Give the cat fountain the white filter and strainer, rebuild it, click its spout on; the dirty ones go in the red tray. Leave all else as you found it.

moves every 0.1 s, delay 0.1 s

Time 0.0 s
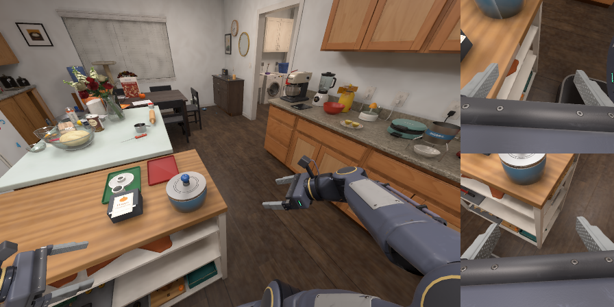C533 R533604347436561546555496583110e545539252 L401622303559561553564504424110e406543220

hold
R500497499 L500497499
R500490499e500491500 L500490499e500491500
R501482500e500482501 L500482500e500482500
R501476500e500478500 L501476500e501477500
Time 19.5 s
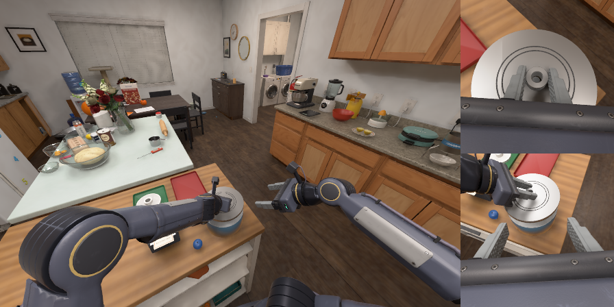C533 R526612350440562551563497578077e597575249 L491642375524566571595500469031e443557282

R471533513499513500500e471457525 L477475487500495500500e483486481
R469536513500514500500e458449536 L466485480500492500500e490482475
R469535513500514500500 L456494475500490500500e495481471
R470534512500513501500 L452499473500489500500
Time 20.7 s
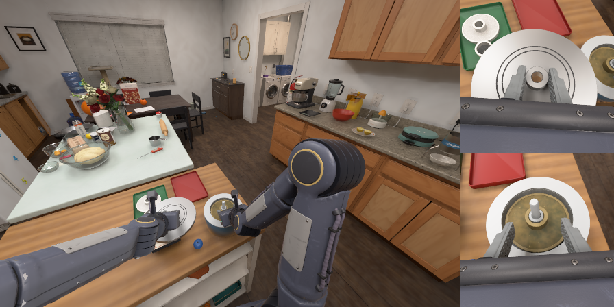C533 R494651366472564572593500537066e539542305 L438632347493566575599499510031e425541250

L450500471500488500500
L450502471500488500500
L450505472500488500500
L452510472500488500500
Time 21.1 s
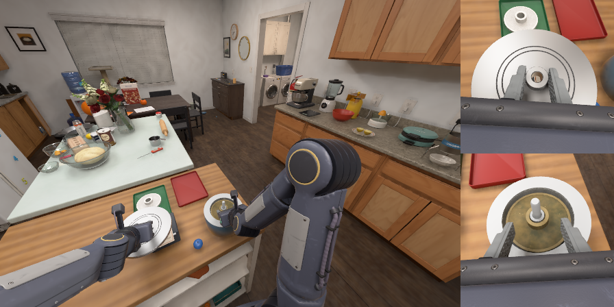C533 R494651366471564572593500537066e538543306 L417633336479566572596500528031e419540239

L455516473500489500500
L458525475500490501500
L464533479500491501500
L471540482500493500500
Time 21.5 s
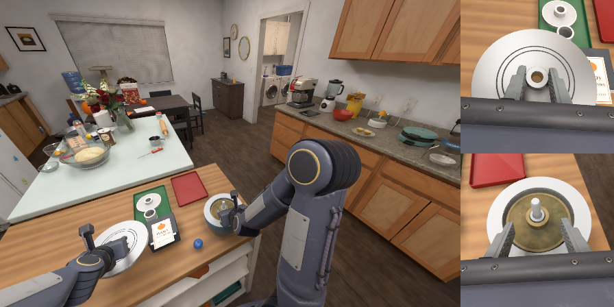C533 R494651366471564572593500537066e538543306 L396644325467566568590500544031e410542239

L478546486500495500500
L486549491500497500500
L493552494500498500500e468535545
L497546496e474535540
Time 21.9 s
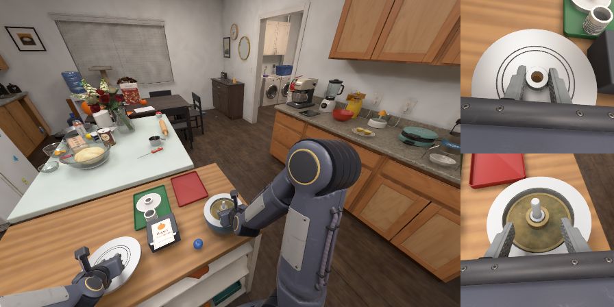C533 R494651366471564572593500537066e538543306 L389662321464566566587500548031e400550250

L500534498
L500519499
R501499499 L501508499
hold
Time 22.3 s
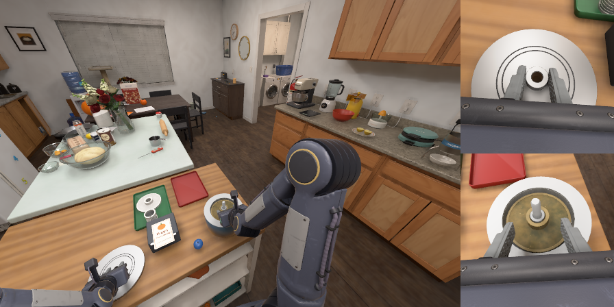C533 R494651366471564572593500537066e538543306 L388676320463566566587500549031e392563263

hold
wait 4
R501499498 L501499500
hold
hold
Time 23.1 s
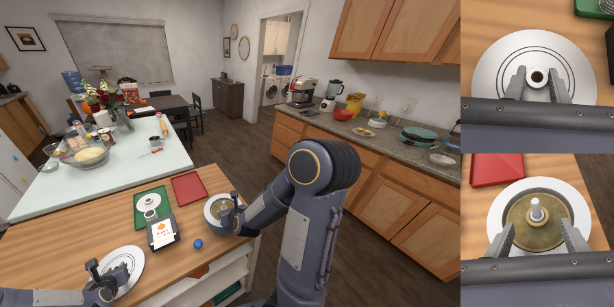C533 R494651366471564572593500537066e538542306 L389676320463566566587500549031e392563263

R500499500
L501500499500500500525
R497504507
R494510515
R492515521
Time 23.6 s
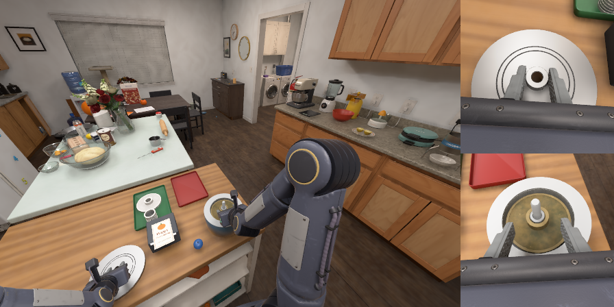C533 R493653368471564572593500537066e535544310 L389676320463566566587500549031e392563264

R492517521500501500460e487515528 L500498498
R496514512500501500460e494513522 L504492492
R499508504500500500460e498508512 L510484484
R500502499500499500460e499503504 L512479480
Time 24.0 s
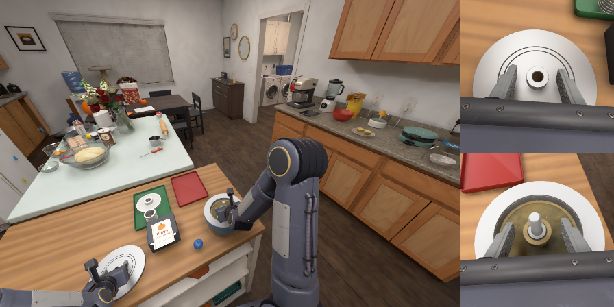C533 R491659375472564572593500536059e532548318 L389675319463566565587500549056e393562262

R501500498500500500460 L512479480
R501500499500500500490 L507487487
R501500499500500500490
R501500499500500500490
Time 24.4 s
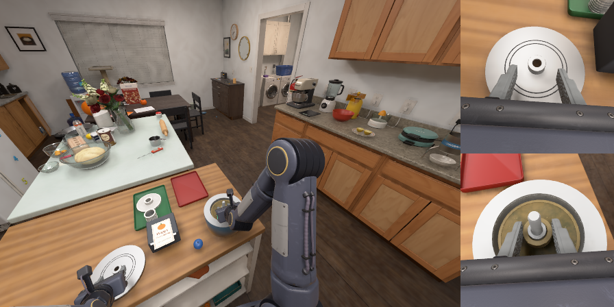C533 R491659375472564572593500537041e532549319 L393667312463566566587500549056e396555255

hold
hold
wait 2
R501486499
R501471499
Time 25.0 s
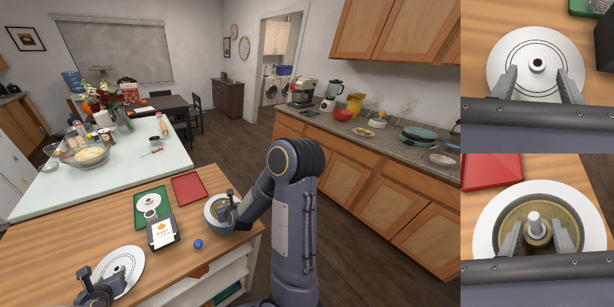C533 R491659375472564572593500537041e532549319 L393667312463566566587500549056e396555254

R501456499
R500449500
R496453504
R489467509
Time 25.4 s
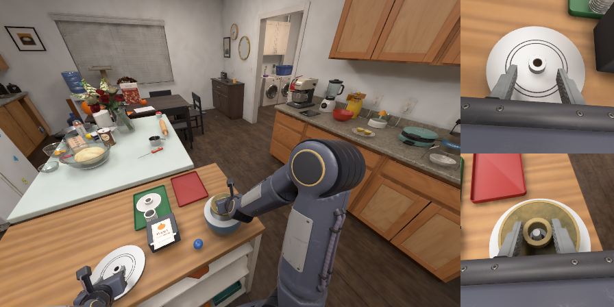C533 R491640376472564572593500537041e541540299 L393667312463566566587500549056e396555255

R478488521500498500500
R469506530500497500500
R465516535501497500500
R463517536501497500500
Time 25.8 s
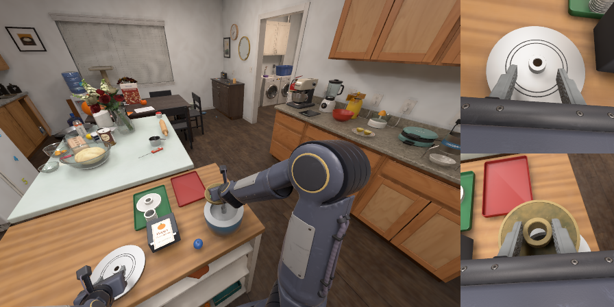C533 R480638386470564570592500539041e531542307 L393667312463566565587500549056e396555255

R463518537500497501500e461520534
R463518536500497501500e463523531
R462518537501497500500e464526530
R463518536501497500500
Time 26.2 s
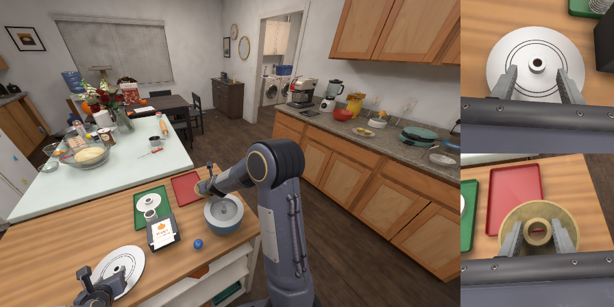C533 R466645400467564569590500543041e519549317 L393667312463566566587500549056e396555254

R464518536500497500500
R464519537500497501500
R462518537
R463519538501498500500
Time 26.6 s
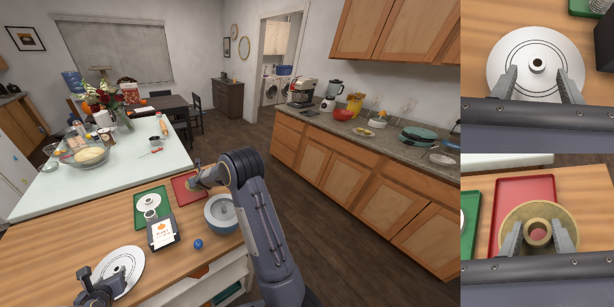C533 R449654419463564568588500548041e498566329 L393667312463566566587500549056e396555254

R463518536501497500500
R466519534500497500500
R475526525500498501500
R485533515501499501500
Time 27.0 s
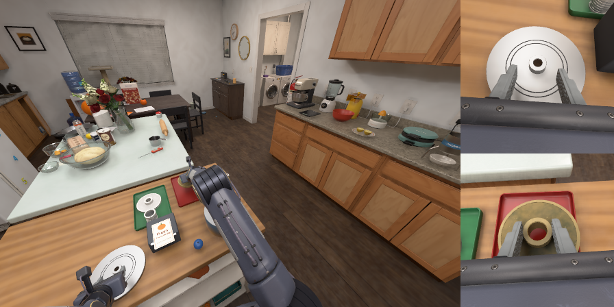C533 R435661433461564566586500551041e484582332 L393667312463566566587500549056e396555254

R496532507
R501525502
R502514500
hold
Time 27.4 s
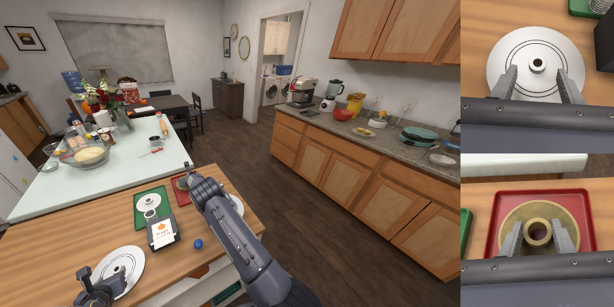C533 R430673437460563566586500552041e481595336 L393667311463566566587500549056e396555254

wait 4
R502499499
hold
R502499499
hold
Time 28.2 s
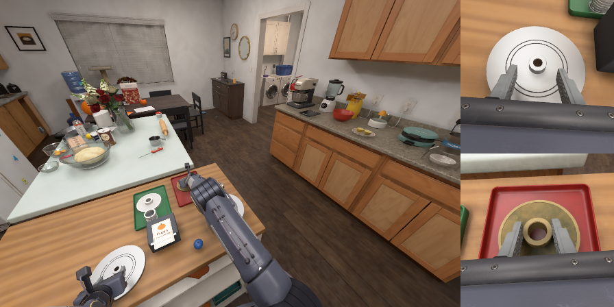C533 R431675437460563566586500552041e482596337 L393667312463566566587500549056e396555254

hold
R501499499500500500525 L503488500
L506477502500501500496
L518476508500504500500
R502498498 L531481515500508500500
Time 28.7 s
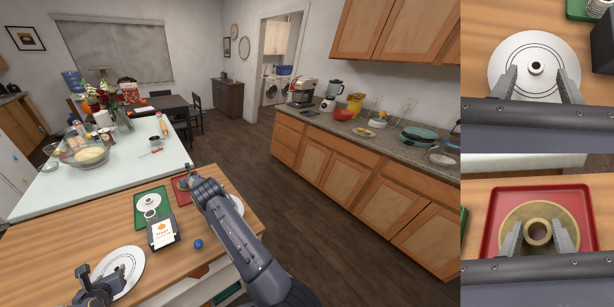C533 R431675437460564566586500551041e482596337 L394663312464566566588500548056e400551250

R506492492 L542489521500511500500
R512483485 L548493524501513500500
R523475478500501500500 L551495525501513500500e516500522
R533474475500503500500 L551496524501513500500
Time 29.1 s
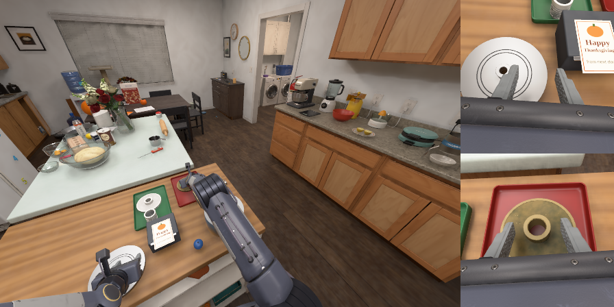C533 R434670432460563566586500551066e489584336 L414657321476566571595500533052e408548254

R542477479499504500500 L551496524500514500500
R549482485499506500500 L551496524500514500500
R552485488500507500500e536473496 L550495524501513500500
R553485487500507500500e534475493 L551496524501513500500
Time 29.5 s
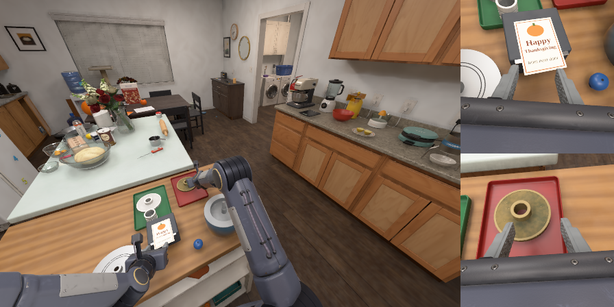C533 R452661424465563569589500545066e506569335 L435656332490566575599500514052e415549262

R553484487499507500500e534476491 L551496524500514500500
R553484488499508499500e534478490 L551495524500514500500
R553485487499508499500e533480487 L551495524501514499500
R553485487500507500500e531481485 L551496523501514499500
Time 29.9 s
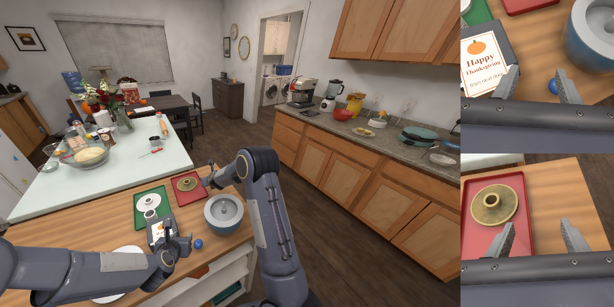C533 R474654419473564572594500535066e521559330 L457654342505565576600500493052e423551270

R552484487500507500500e528482483 L549496524501513500500
R553484487500508500500 L548495526501512500500
R551485487499508500500 L544496529500511500500
R551485487499507500500 L538497533500509500500e528509516
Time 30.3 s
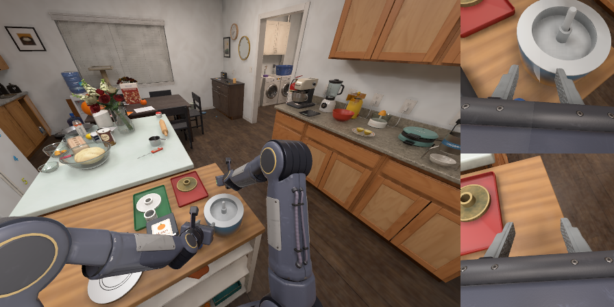C533 R493648414479564574596500526066e531553324 L476653352517565574597500477052e430553275

R551484487500507499500 L527497531500506500500e525509513
R551484487500507499500 L517498525e519508510
R550484487500507500500 L506499514501501499500e510505506
R549485487500507500500 L501499504e502502503
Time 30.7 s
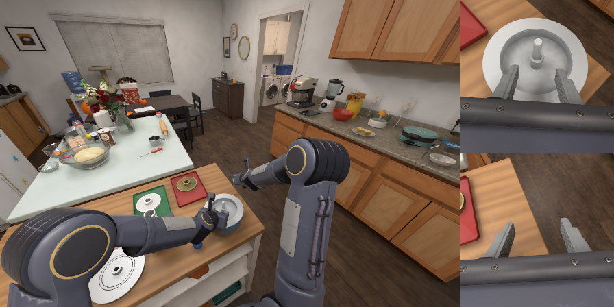C533 R515642408487564576599500516066e541547313 L489652365524565572595500468052e441556281

R541486488500506500500 Le498501501
R529490491500504500500
R517495495
hold
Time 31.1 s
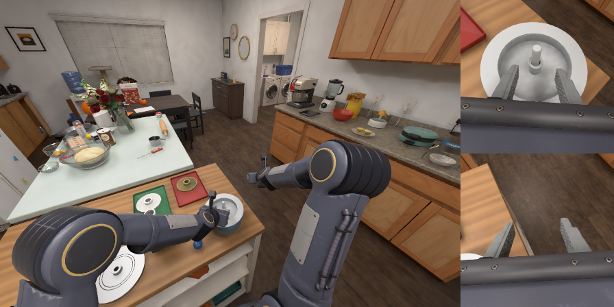C533 R532636404494564577600500508066e548543304 L489652366525564572595500467052e442557281

R500499499500501499500
hold
R499499499500500500500
R500499499
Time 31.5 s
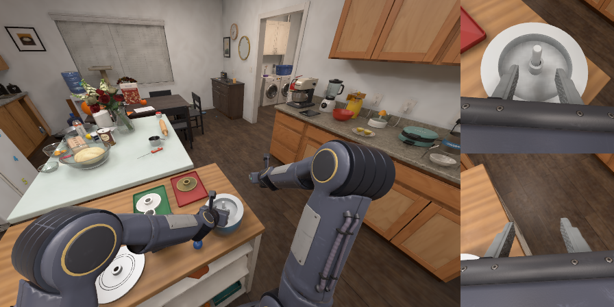C533 R534636403495564577600500507066e548543303 L489652366525564572595500468052e442557281

hold
hold
hold
R498498498 L499499498
L498499498
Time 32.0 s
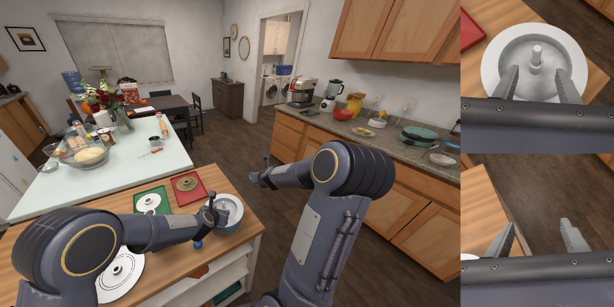C533 R534636403495564576600500507066e548543303 L489652366525564572595500468052e442557281

R498498498
hold
hold
L503504507
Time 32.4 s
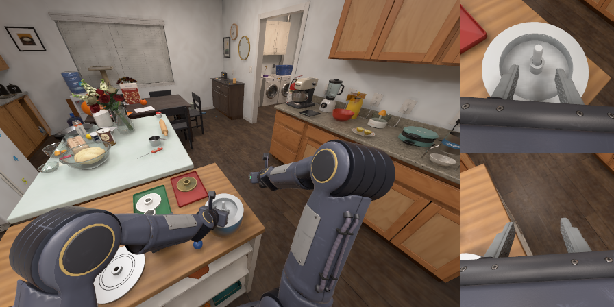C533 R533636403495564576600500507066e548543303 L489652366525564572595500468052e441557281

L506510516
L507516521
L506517519500500500460
L503514512500500500460
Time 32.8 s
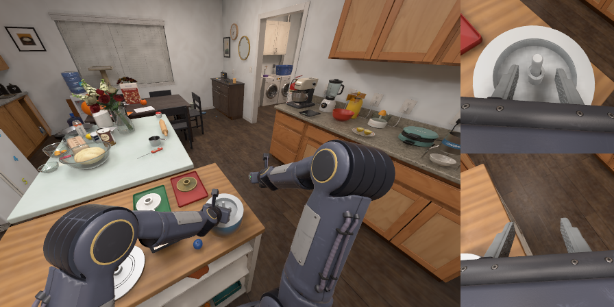C533 R533636403495564576600500507066e548543303 L491657373525565572595500468052e444561286

L501507503500500500460
L500501499500500500460
L500499498500500500466
hold
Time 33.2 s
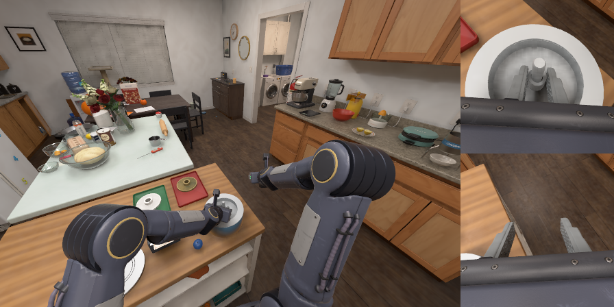C533 R533636403495564576600500507066e548543303 L492660375525565572595500468025e446565289

hold
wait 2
L500486498
L500472498
L500459498
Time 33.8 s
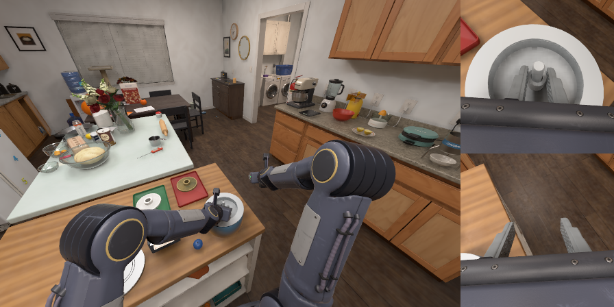C533 R533636403495564576600500507066e548543303 L492657375525565572595500468025e447564288

R499499497500500500508 L499451498
R493502490499499500500 L493452496501498500500
R486505481497497499500 L484460493501496500500
R477508471496494499500 L467477488500493500500
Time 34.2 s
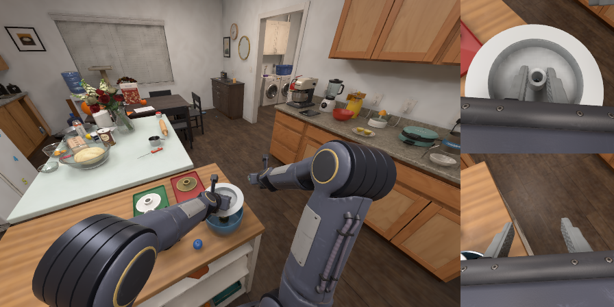C533 R530637399493566575600500509073e546542302 L488637374523565573595500470025e461551270

R472511465495493499500 L454491485500490500500
R470514461494493498500 L447497483501489500500
R469513460494493498500 L446499481500489500500
R469513459494493499500 L445500480500488500500
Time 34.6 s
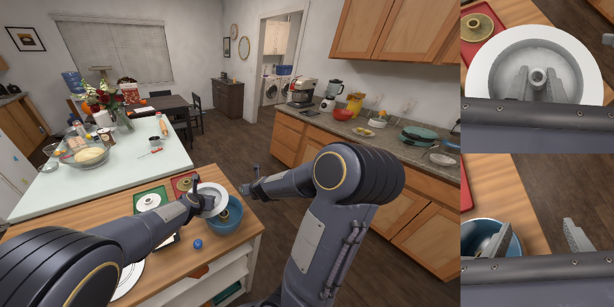C533 R518643384487572568598499519074e546541297 L468634368512565575599500484025e450546265

R470513459494493499500 L446499480500488501500
R469514461494492499500 L447499481500488501500
R468514463494492499500 L446500480500488500500
R466513472494493498500 L445500480500488500500e477495487
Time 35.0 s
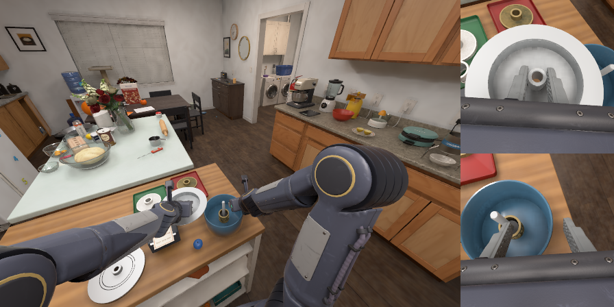C533 R506648370482577561596500529074e544540296 L448634361500565576600500500025e441543261

R466511484495494499500 L446499480500488500500e482496487
R473508499497495499500e472501510 L446499480500488500500e483497487
R483504510e476502508 L447499480500489500500
R492500509e486501505 L447499480500488500500
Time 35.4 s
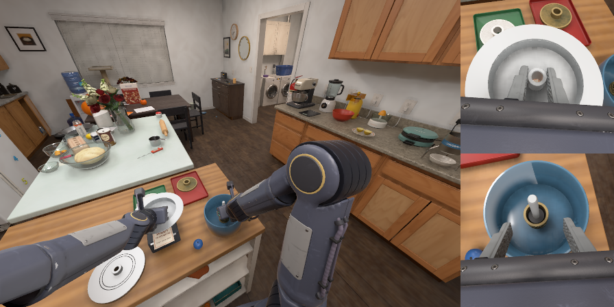C533 R493652367479581555593499536074e533540300 L422634353486565575598500519025e430541253

R498499503 L446499480500488500500
L448499480500488501500
L446500479500488501500
R500499499 L448499480500489500500
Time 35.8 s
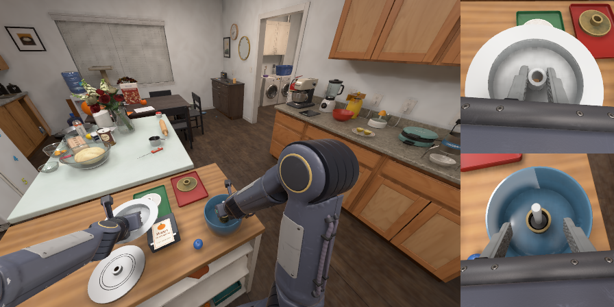C533 R493653368479581555593500536074e532540301 L398634345472564571593500536025e423541248

L447499480500488500500
L448499480500488500500
L449499480500489500500
L457499483500491500500
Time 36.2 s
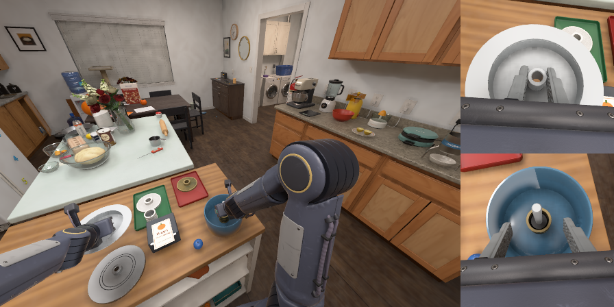C533 R493652368479581555593500536074e532540301 L379635338462565566587500550025e419541246

L467498487500493501500
L484499493500496501500
hold
hold
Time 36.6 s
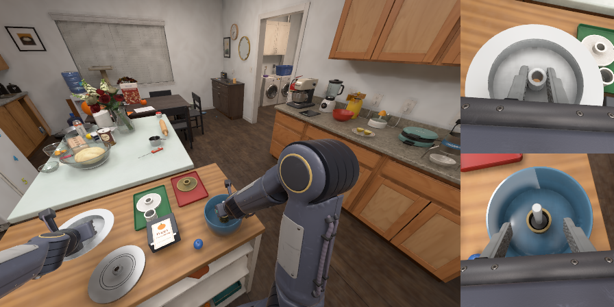C533 R493652368479581555593500536074e532540301 L367635334456565562582501557025e416542246

hold
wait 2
R502500500
L502498500
hold
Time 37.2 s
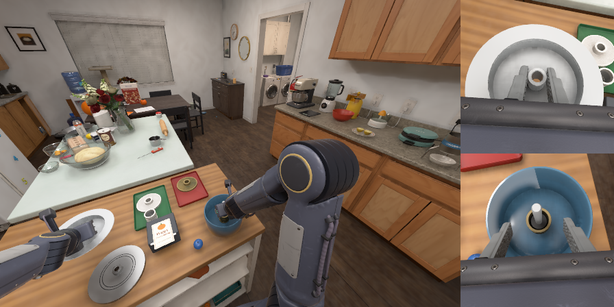C533 R493653368479581555593499536074e532540301 L367635334456565562582501557025e416542246

L501499499
hold
hold
R498507506
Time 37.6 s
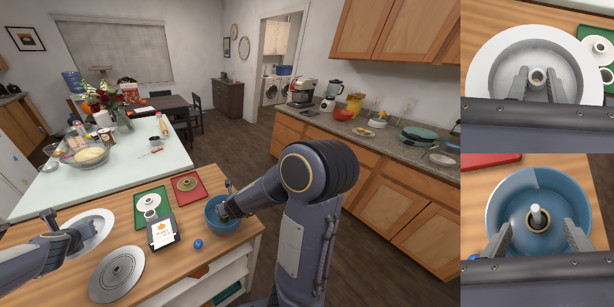C533 R493653368479581555593500536074e532540301 L367634334456565562582501557025e417542246

R496516513
R495524516
R495529513499500501500
R497529509
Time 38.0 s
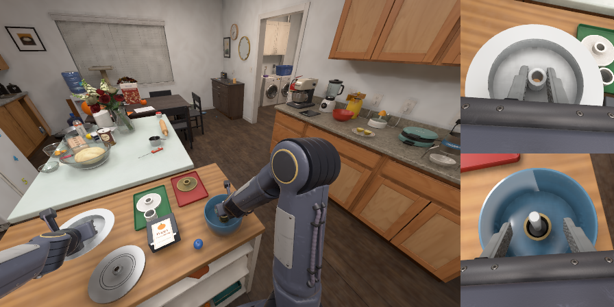C533 R492659373479581555593499536074e531544310 L367634334456565562582501557025e417542246

R499525504500500500460
R499516500501500500460
R500508499501500501460
R501503498
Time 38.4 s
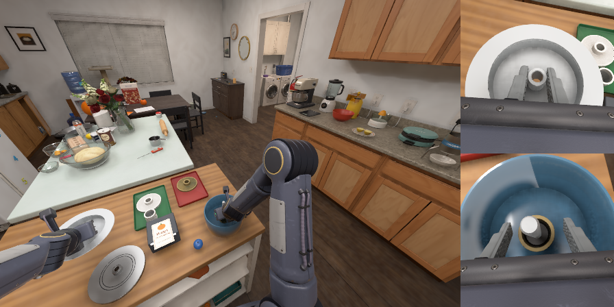C533 R490670376479581555593500536074e531552323 L367634334456565562582501557025e417542246

R500501498500500500460
R500499499500500500460
R500499500500500500490
R501499500500500500490
